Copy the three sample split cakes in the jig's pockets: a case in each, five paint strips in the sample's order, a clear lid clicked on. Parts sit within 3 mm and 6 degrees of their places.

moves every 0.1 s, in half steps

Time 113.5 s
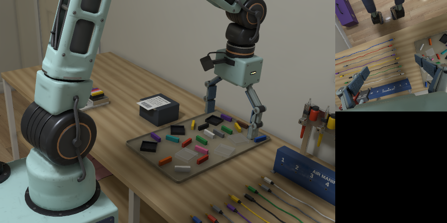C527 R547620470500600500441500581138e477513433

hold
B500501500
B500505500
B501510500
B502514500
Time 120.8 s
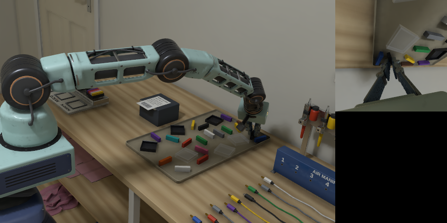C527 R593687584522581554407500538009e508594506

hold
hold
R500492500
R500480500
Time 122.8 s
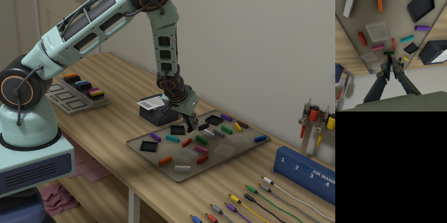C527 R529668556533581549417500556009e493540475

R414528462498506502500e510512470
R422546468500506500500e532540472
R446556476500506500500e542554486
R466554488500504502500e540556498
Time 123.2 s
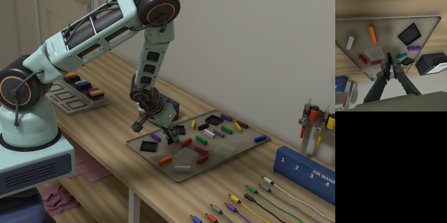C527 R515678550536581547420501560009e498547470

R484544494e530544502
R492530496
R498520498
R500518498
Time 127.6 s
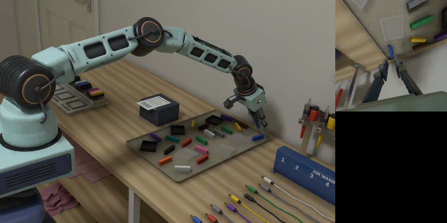C527 R598678578543587524451500587022e490587532

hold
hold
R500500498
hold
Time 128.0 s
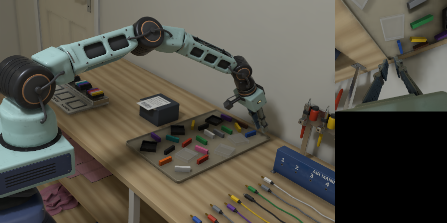C527 R598678578544587524451500587022e490586532

R498500502
R492500508500498502500
R484500518498494504500
R474500528496490504500
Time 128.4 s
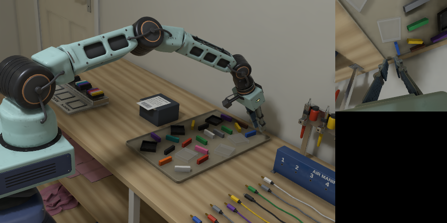C527 R596678580542587525449500586022e490586532

R470500532496488506500
R476500526498490504500
R486502514
R494500508500498502500
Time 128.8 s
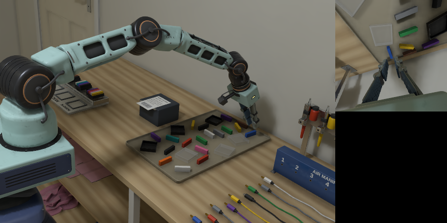C527 R591678585538589526443500582022e489587533

hold
hold
hold
R500516500
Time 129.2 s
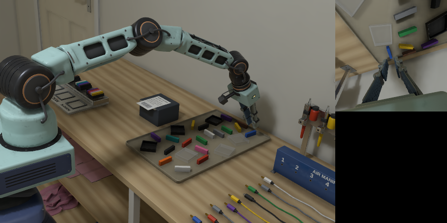C527 R591678586537589526443500582022e489587533

R500528500
R500532500
R500522500
R500516500
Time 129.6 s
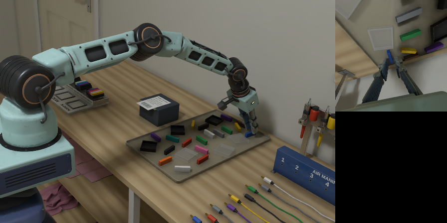C527 R591684585537589526443500582022e490591533

R500512500
R500506500
R500502500
R500500500500500500486
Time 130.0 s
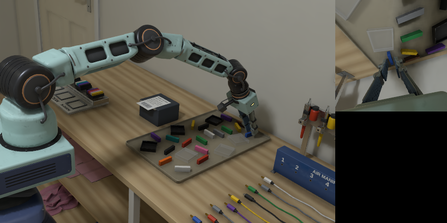C527 R591685585537589526443500582022e490592533

hold
hold
R500500500
hold
R500500500500500500497
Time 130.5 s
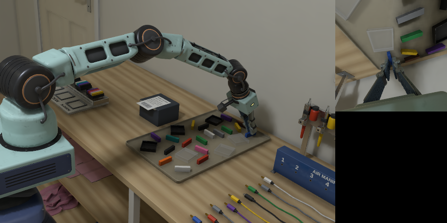C527 R591685585537589526443500582009e490592533

hold
hold
R500492500
R500482500
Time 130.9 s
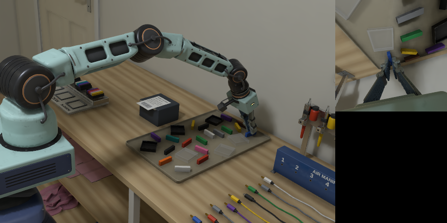C527 R591684585537589526443500582009e490592533

R498466500
R494454498500498500500
R478442496500494500500
R456440492498494500500e460414514
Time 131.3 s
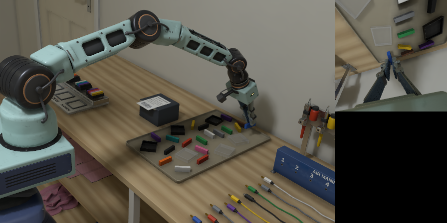C527 R588674585537589527441500581009e488582533

R432450490500492500500e446404516
R414468488500490500500e442404508
R406486484498490500500e448414498
R404494484498490502500
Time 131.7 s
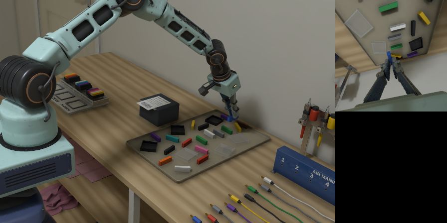C527 R568667582535589530435500576009e476561535

R404500484498490502500
R406502484498490502500
R404504484498490502500
R406508484500490502500
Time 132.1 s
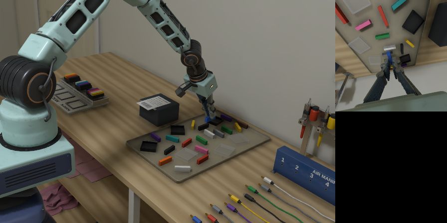C527 R547668579533589532429501571009e468546529

R412526484500490502500
R422544486498490502500
R442554490498492502500
R466552494500494502500
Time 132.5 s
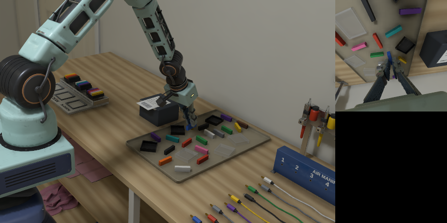C527 R532677577531589534425501566009e473541521

R484542496
R494526498
R496518500
R498516500
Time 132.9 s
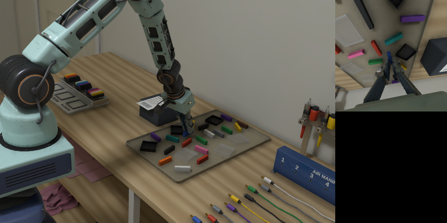C527 R531683577530589534424500565009e481545517

R500516500
R500512500
R500508500
hold
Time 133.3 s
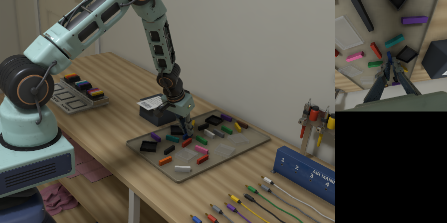C527 R531685576530589534424500565009e483547516

R500502500
hold
hold
R500500500500498500509
